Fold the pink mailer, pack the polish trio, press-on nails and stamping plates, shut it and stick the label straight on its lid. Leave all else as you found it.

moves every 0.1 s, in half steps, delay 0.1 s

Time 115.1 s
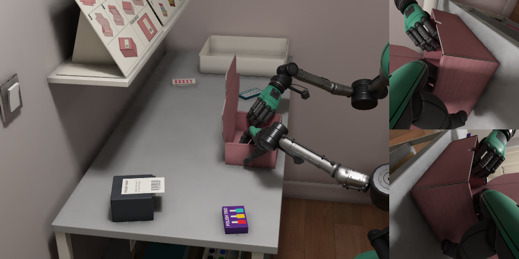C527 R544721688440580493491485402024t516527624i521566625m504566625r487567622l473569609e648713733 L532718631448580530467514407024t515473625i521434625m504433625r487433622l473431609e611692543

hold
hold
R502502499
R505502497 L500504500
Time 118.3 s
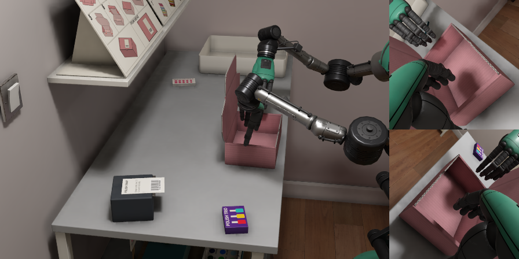C527 R551697691490599501490500401088t515496624i521599625m504598625r487599621l472598606e622694734 L534696627488599505468501405088t515504625i521402625m504402625r487402622l472402606e598668561

R515486508499500485500e496478509 L521480481492498482500
R505494503500500492500e499490504 L509492488496500491500
hold
hold
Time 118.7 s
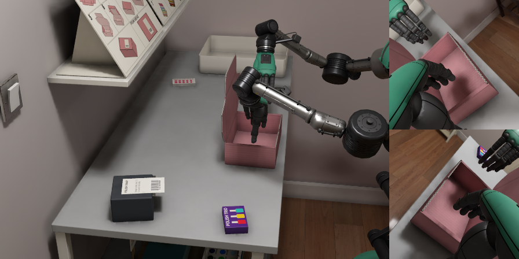C527 R554695693500600501489501401088t515496624i521599625m504598625r487599621l472598605e621688736 L538692623499600500469500405088t515504625i521402625m504402625r487402622l472401605e598664562

L502500500
hold
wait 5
R503500511498508501500e516494518 L498502491500492500500
R508502525498516501500e535486535 L494504482500482500500
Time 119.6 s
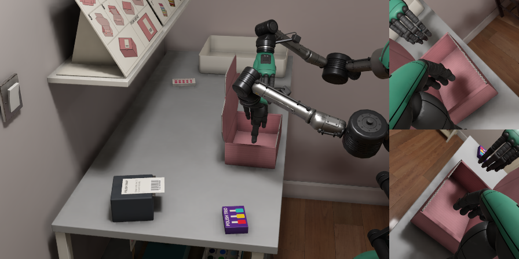C527 R554695693500600500489500401088t515496624i521599625m504598625r487599621l472598605e621688736 L538692623499600500469500405088t515504625i521402625m504402625r487402622l472401605e598664562

R513504540496526501500e549488543 L491506469500474500500
R514506551496532501500 L489506462500468500500
R515506557496536501500 L488510458500464500500
R515506557496536501500 L488510458500464500500
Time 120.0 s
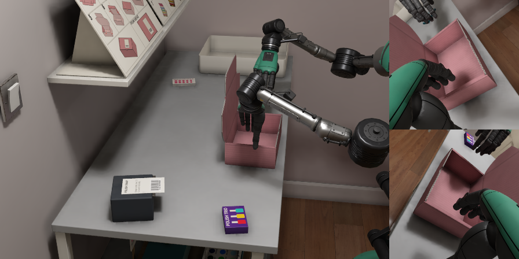C527 R556696702499600498469497405088t515496624i521599625m504598625r487599621l472598605e631686744 L536694616500600500490500401088t515504625i521402625m504402625r487402622l472401605e599667555

R515508557496536501500e563496530 L486510457500464500500
R511508554496536501500 L488508458502462500500
R501506548496536501500 L488508458501462502500
R492506539496536501500 L488510458500464502500
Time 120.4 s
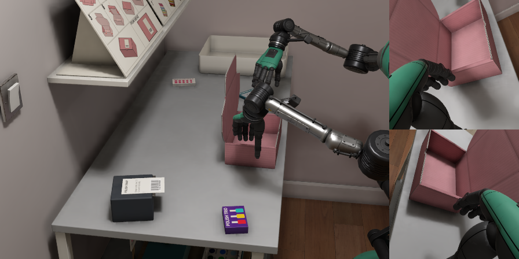C527 R559698714497600495444494417088t515496624i521599625m504598625r487599621l472598605e644685751 L533696607500600500518501402088t515504625i521402625m504402625r487402622l472401605e604670544

R487506536496536501500 L486510457500464500500
R483506535496536501500 L486510457500464500500
R481506534496536501500 L486510457500464500500e521498466
R482508533496536501500 L488510458500464500500
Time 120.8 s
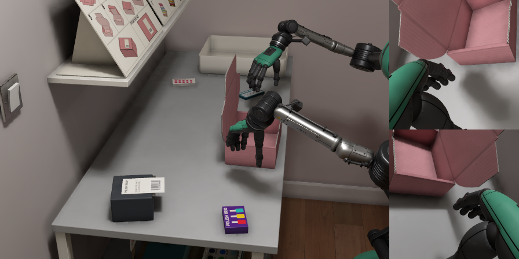C527 R555699722495600492424491436088t515496624i521599625m504598625r487599621l472598605e651684753 L530698598499600500544501410088t515504625i521402625m504402625r487402622l472401605e608671536

R482508533495536503500 L488508458500464500500
R482506533495536503500 L488508458500464500500
R482506533498536501500 L486510457500464500500
R481506534498536501500e510496502 L486510457500464502500
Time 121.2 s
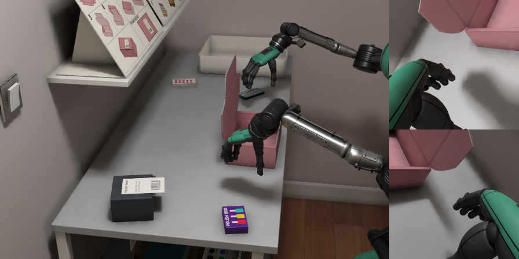C527 R551701729491599490409488459088t515496624i521599625m504598625r487599621l472598605e654686753 L527700588499600500566501425088t515504625i521402625m504402625r487402622l472401605e613671530

R482506533496536501500e510496502 L488508458500462502500
R482506533495536503500 L488508458500462500500
R482508533495536503500 L486510457500464500500
R482508533496536501500 L488510458500464500500
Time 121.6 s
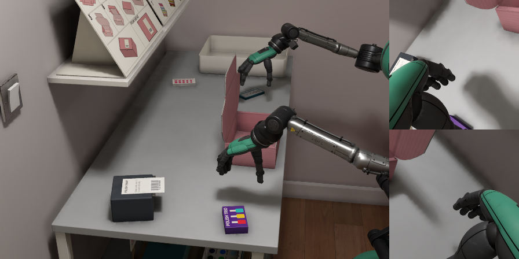C527 R547702737488599490402486486088t515496624i521599625m504598625r487599621l472598605e655685754 L524702579499600500585501447088t515504625i521402625m504402625r487402622l472401605e616671526

R480506532496536501500 L488508458500464502500
R481504534498536501500 L488508458500464502500
R481506534498538501500 L486508457500464500500
R482508533496538501500 L486510457500464500500
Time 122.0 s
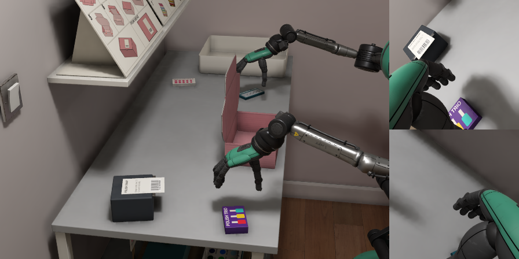C527 R543704744485598491402486513088t515496624i521599625m504598625r487599621l472598605e655685754 L521704570498600500596502471088t515504625i521402625m504402625r487402622l472401605e619671523

R482506533495536503500 L486510457500464500500e501494496
R482506531495534503500 L487510460500464500500
R486506525496528501500 L492506467498470500500
R489502518498520500500 L493502478498480501500
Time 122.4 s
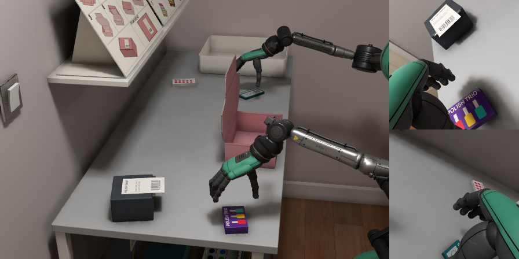C527 R539706751481598492409486539088t515496624i521599625m504598625r487599621l472598605e652686753 L518706561499600500600501498088t515504625i521402625m504402625r487402622l472401605e619671523

R496500509500512500500 L497500489500490502500
hold
R502500500
hold
hold
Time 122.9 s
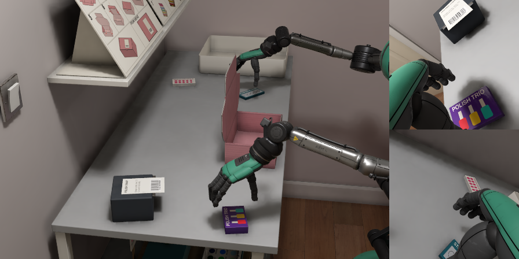C527 R538706753481598493412486545088t515496624i521599625m504598625r487599621l472598605e650686753 L518707559498600500600502505088t515504625i521402625m504402625r487402622l472401605e619671523

R500500500
L500498500
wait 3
R496500507498508500500 L500514502t500496500i500504500m500504500r500504500l500501501
R492502517498516501500 L500530502i500502500m500502500l500503502
R486506523498526501500 L500544500t500499500m500502500r500501500l500499500
